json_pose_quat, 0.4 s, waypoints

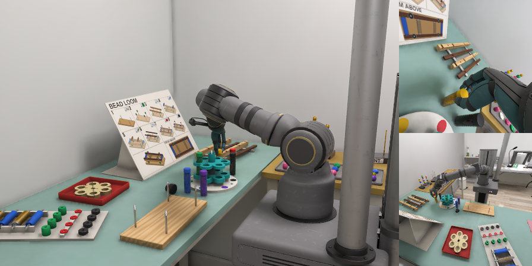R 470 -429 88, 1 0 -100, 4 -100 0, 17, tips 13 25 104, 18 54 105, 3 54 105. Base. Camera -102 894 501, 43 -87 -23, -90 -44 -1
{"arm": {"position": [0.470, -0.429, 0.088], "rotation": [0.001, 1.000, 0.019, 0.004], "gripper": 0.017, "thumb": [0.013, 0.025, 0.104], "index": [0.018, 0.054, 0.105], "middle": [0.003, 0.054, 0.105]}, "base": [0.000, 0.000, 0.000]}

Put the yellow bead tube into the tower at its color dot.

{"arm": {"position": [0.472, -0.410, 0.155], "rotation": [0.001, 0.999, -0.044, 0.004], "gripper": 0.002, "thumb": [0.013, 0.036, 0.101], "index": [0.017, 0.046, 0.102], "middle": [0.003, 0.049, 0.104]}}
